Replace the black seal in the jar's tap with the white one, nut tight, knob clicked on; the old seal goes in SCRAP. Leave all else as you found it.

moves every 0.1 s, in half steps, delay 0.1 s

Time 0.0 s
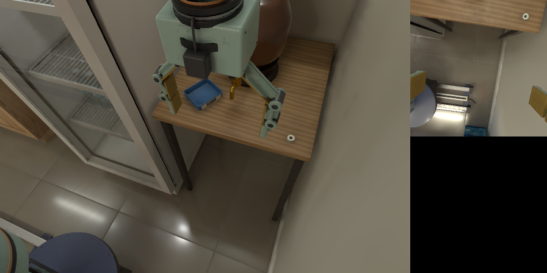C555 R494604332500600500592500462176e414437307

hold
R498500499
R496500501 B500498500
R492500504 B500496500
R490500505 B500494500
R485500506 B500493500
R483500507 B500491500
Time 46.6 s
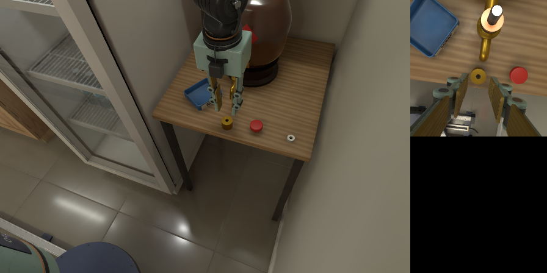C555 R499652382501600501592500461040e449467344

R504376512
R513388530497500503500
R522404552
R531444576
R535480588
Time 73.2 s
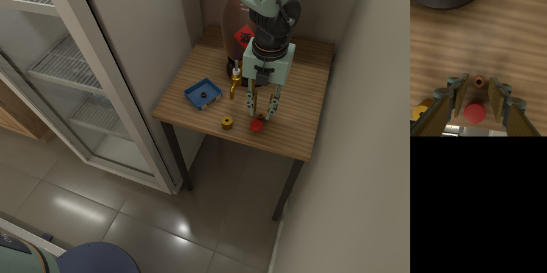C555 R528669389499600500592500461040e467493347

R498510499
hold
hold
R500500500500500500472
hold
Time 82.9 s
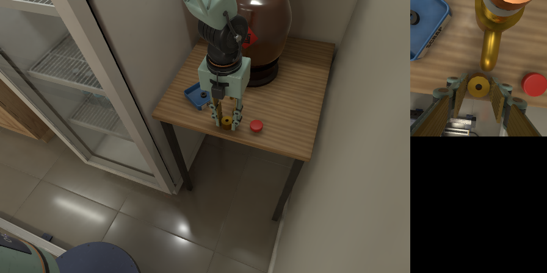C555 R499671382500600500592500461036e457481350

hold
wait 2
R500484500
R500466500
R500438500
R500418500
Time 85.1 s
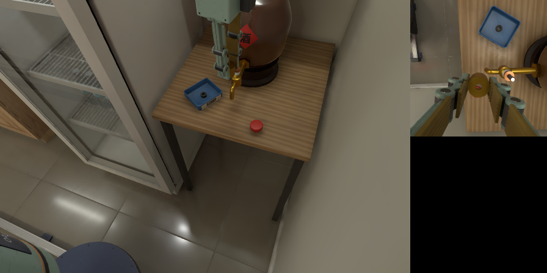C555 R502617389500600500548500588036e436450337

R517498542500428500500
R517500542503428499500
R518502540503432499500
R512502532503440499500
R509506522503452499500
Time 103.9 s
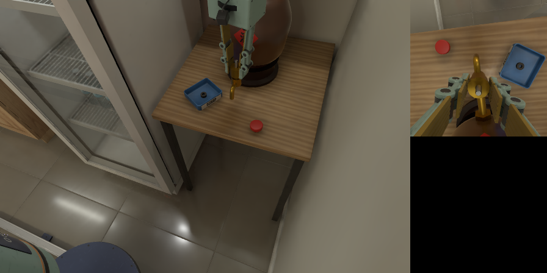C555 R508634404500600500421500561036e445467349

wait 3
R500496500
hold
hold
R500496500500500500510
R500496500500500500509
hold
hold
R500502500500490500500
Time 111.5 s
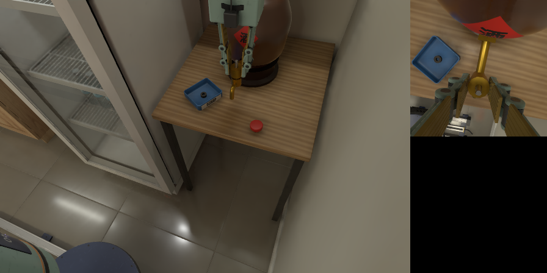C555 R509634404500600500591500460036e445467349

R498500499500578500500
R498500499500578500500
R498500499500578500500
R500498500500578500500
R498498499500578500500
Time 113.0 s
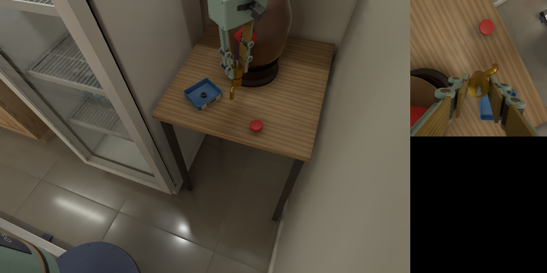C555 R509634404500600500410500457036e445467349

R500498500500578500500
R500498500500578500500
R500498500500580500500
R500498500500580500500
R500498500500578500500
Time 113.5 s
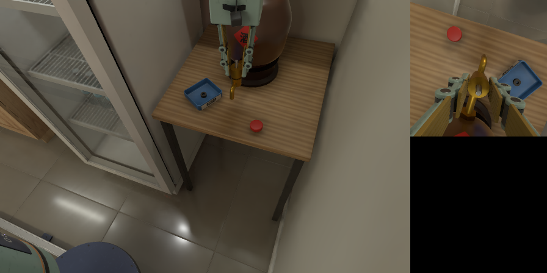C555 R509634404500600500405500532036e445467349

R500498500500556500500
R500498500500524500500
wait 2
R500498500500500500510
R500498500500500500509
hold
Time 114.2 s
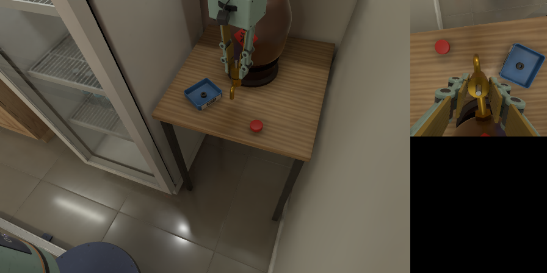C555 R509634404500600500421500561036e445467349

hold
hold
hold
R500500500500492500500
R500500500500462500500
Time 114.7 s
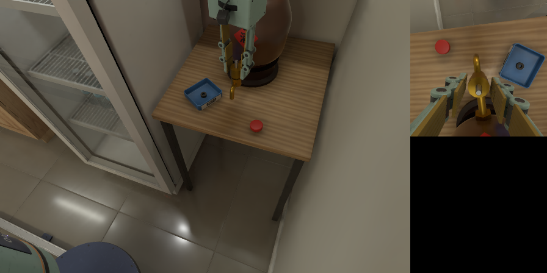C555 R509634404500600500421500561045e445467349

R500500500500432500500
R500500500500420500500
R500500500500420500500
R500500500500420500500
R500500500500420500500
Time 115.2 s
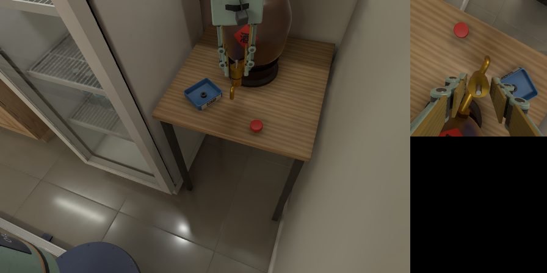C555 R509634404500600500400500499045e445467349

R500500500500420500500
R500500500500420500500
R500500500500420500500
R500500500500420500500
R500500500500420500500
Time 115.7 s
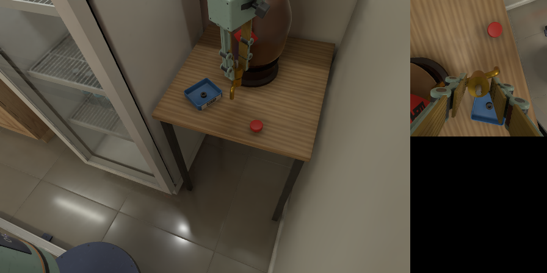C555 R509634404500600500430500429045e445467349

R500500500500420500500
R500500500500420500500
R500500500500420500500
R500500500499420502500
R500500500499420502500
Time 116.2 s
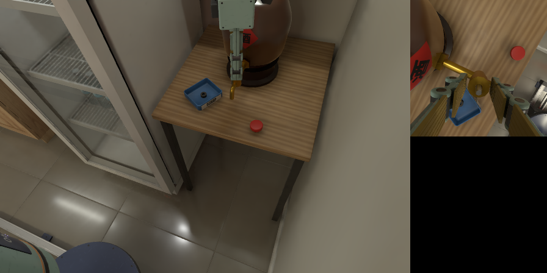C555 R509634404500600500500500400045e445467349

R500500500500432500500
R500500500500464500500
R500500500
hold
R500500500500502500481
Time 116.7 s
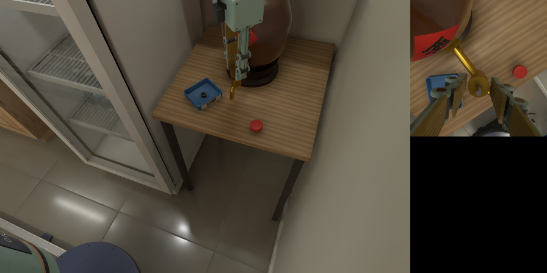C555 R509634404500600500539500408045e445467349

R500500500
hold
hold
hold
hold
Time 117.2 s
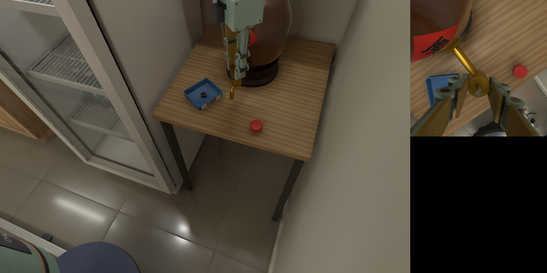C555 R509634404500600500538500407036e445467349

R500500500500512500500
R500500500500544500500
R500500500500570500500
R500500500500580500500
R500500500500580500500
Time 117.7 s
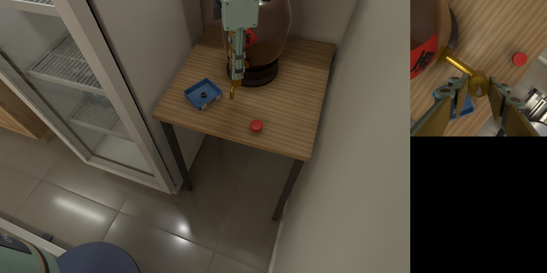C555 R509634404500600500501500400036e445467349

R500500500500580500500
R500500500500580500500
R500500500500580500500
R500500500500578500500
R500500500500578500500
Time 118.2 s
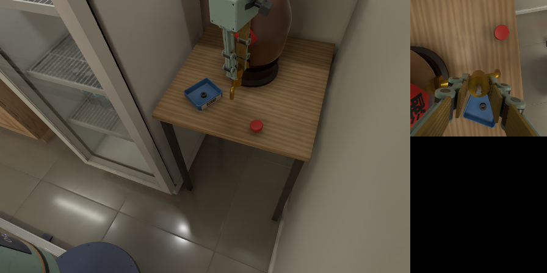C555 R509634404500600500431500428036e445467349

R500500500500580500500
R500500500500580500500
R500500500500580500500
R500500500500568500500
R500500500500538500500
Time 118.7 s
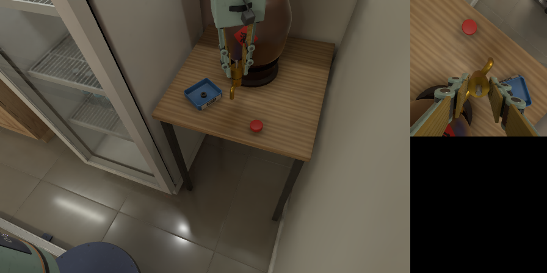C555 R509634404500600500400500494037e445467349

hold
R501500498499504502500
hold
hold
R498500499498500499517
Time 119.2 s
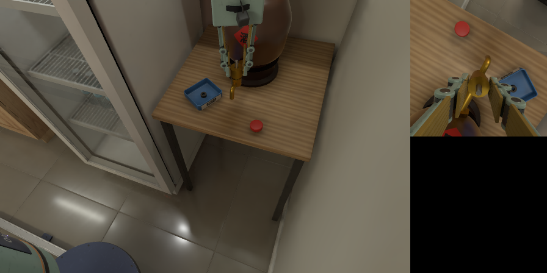C555 R509634404500600501400500504037e445467349

hold
hold
hold
hold
hold
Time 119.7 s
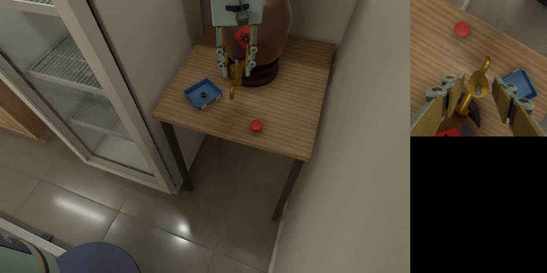C555 R508634404500600500400500504055e445467349

hold
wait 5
R502496501500492500500
R500488500500482500500
R500474500500468500500
R500460500500452500500
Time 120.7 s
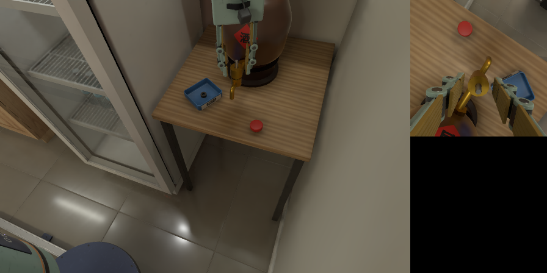C555 R508633404500600500400500494055e444466349

R500450500500438500500
R501448498499430502504
R504452493499428502500
R508460484499428502500
R518476466500428500500
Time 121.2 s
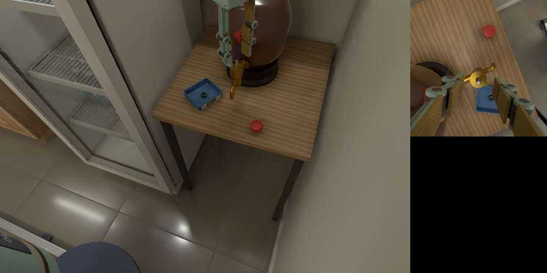C555 R509620403500600500422500437058e440459345

R526490450500428500500
R530500443499428502500
R530502445499430502500
R529506447498430499500
R526514448498428499500
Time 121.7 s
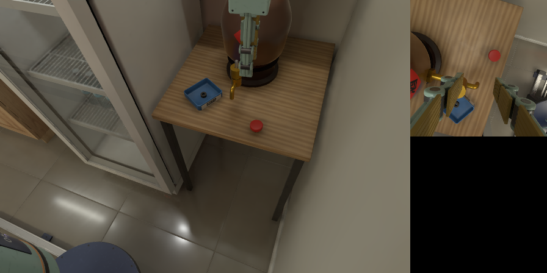C555 R516617389500600501481501402059e444456337

R524526455498428499500
R522538461498428499500
R516546472498426499500
R512550479501426498500
R507556486501428498500
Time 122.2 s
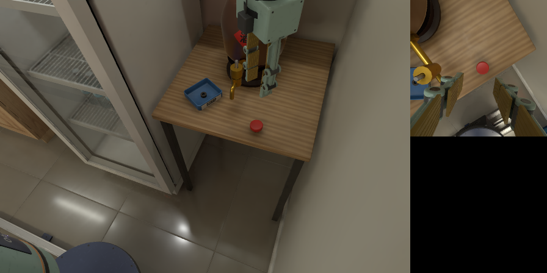C555 R521625379499600500543501410059e450460332

R504564489499428497500
R503572492499430497500
R501576496501436498500
R501588498501460498500
R500596500
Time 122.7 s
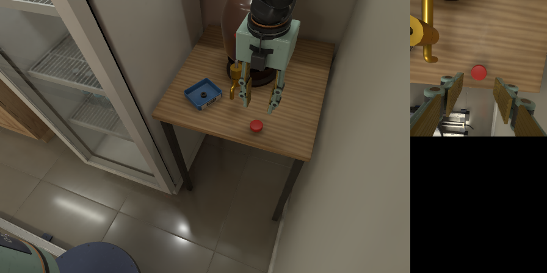C555 R523644377499600500590501457059e458470335

R500578500501500498500
R500548500
R500518500
R500506500
hold
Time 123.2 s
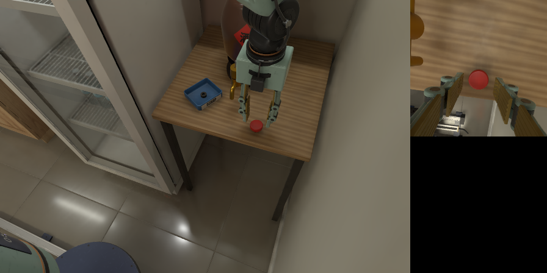C555 R523661377500600500592500462059e464481339

hold
R500508500
R500518500
R500532500
R500538500
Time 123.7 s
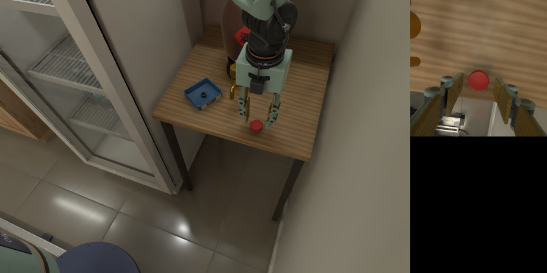C555 R523664376500600500592500462059e465482340

R500534500
R500522500
R498510499
hold
hold
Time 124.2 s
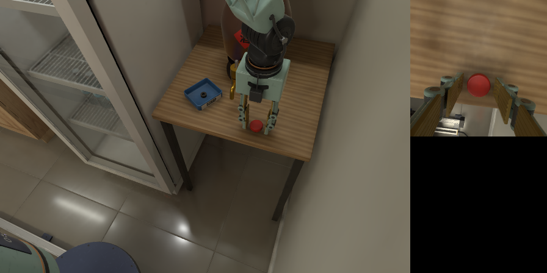C555 R523670376500600500592500462059e467488341

R500500500500500500473
hold
hold
hold
hold
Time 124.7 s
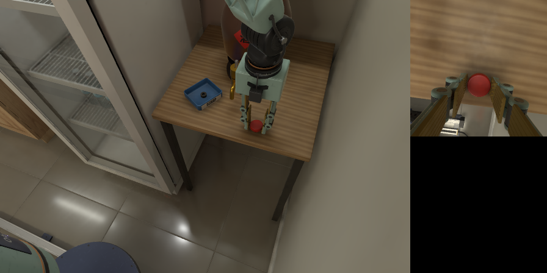C555 R522670376500600500592500462041e467487341

hold
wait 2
R502484501
R502464501
R500438500
R498420499
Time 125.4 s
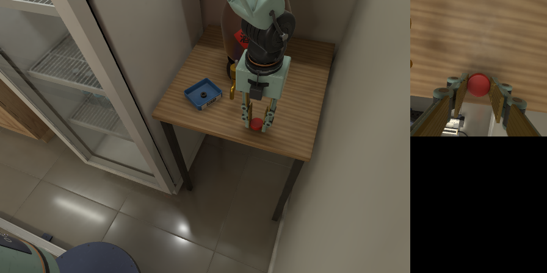C555 R523667376500600500592500462040e466485340

R500398500
R500384500
R499380502
R496382507
R488388523
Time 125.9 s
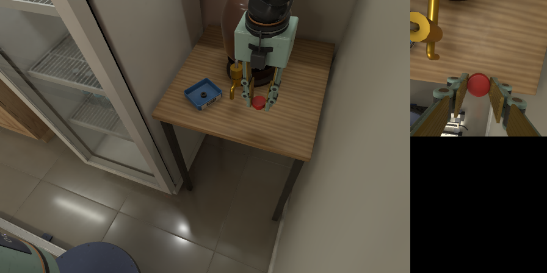C555 R523639377501600501592499462040e455466334

R479398543
R465428571
R452462589
R452490596
R456500584
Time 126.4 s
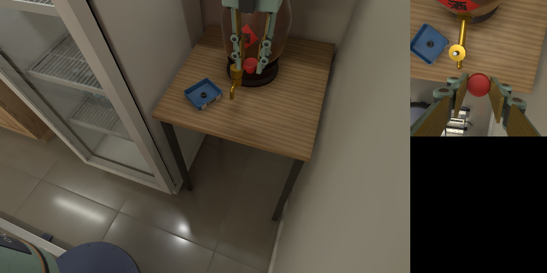C555 R515616391500600500592499461040e442455337

R472514558
R484520528
R495516509
hold
R500500500
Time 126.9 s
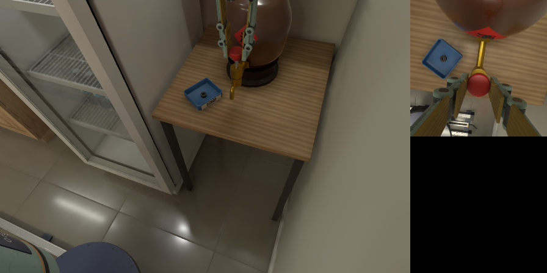C555 R508618404500600499592500462040e439458345

hold
hold
hold
R500502500
R501506498
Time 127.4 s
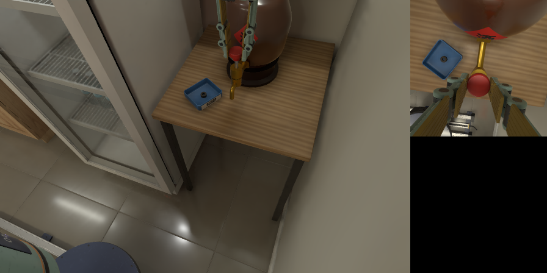C555 R508618404500600500592500462040e440458345

R501510498
R500512500
R500510500
R500510500
R500510500
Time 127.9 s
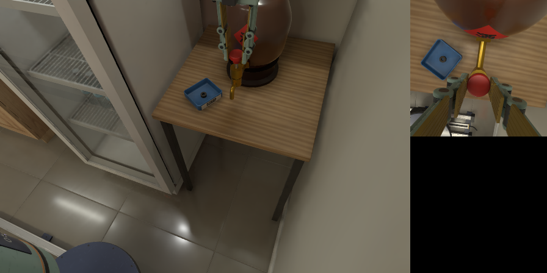C555 R509621404500600500592500462040e440459345

R500512500
R500512500
R500512500
R500510500
R500514500
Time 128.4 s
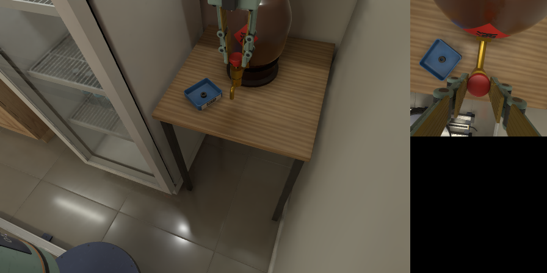C555 R509623404500600500592500462040e441461346

R500518500
R500522500
R500524500
hold
hold
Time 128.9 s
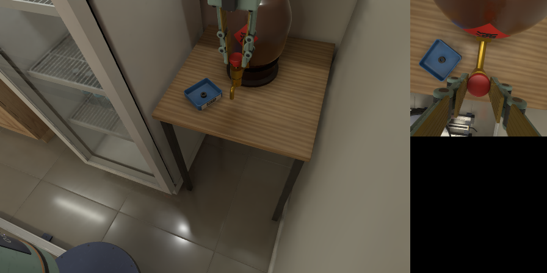C555 R509624404500600500592500462040e442461346

R500516500
R500510500
R500502500
R500498500
R500496500
hold
hold
R500500500
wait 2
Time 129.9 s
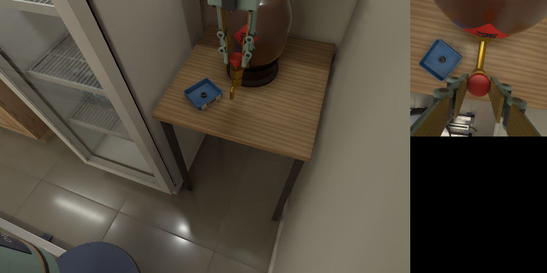C555 R509624404500600500592500462040e441461346

hold
R500500500500500500524
hold
hold
hold
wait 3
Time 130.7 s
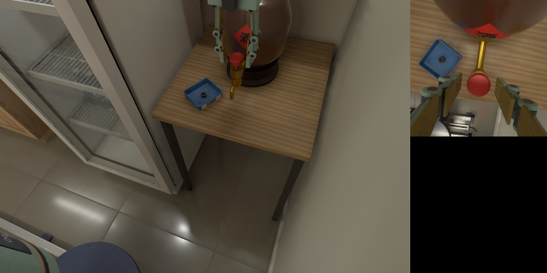C555 R509624404500600500592500462064e441461346

hold
R500482500500500500506
R501460498
R496436492
R494426485
R486426468
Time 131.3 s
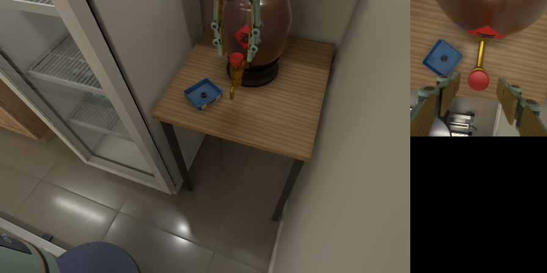C555 R508616403500600500592500462070e438456343

R481434456
R482452460
R488468473
R494486485
hold
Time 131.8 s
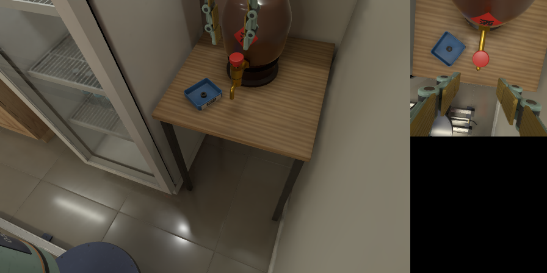C555 R504600394501600501592500462070e431444334

hold
hold
hold
hold
hold
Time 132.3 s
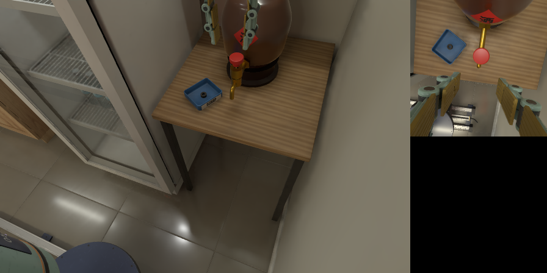C555 R504599394500600500592500462070e431444334

hold
hold
hold
hold
hold
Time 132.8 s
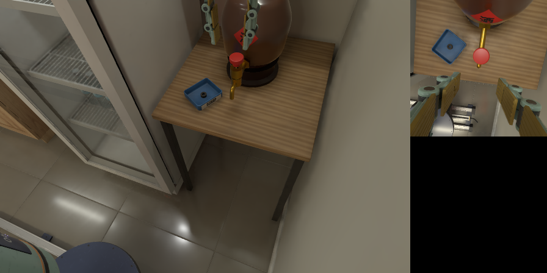C555 R504600394500600500592500462070e431444334

hold
hold
hold
hold
hold
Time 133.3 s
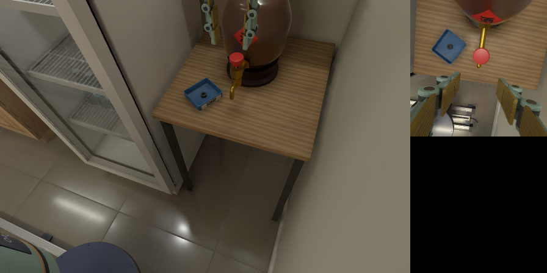C555 R504600394500600500592500462070e431444334

done
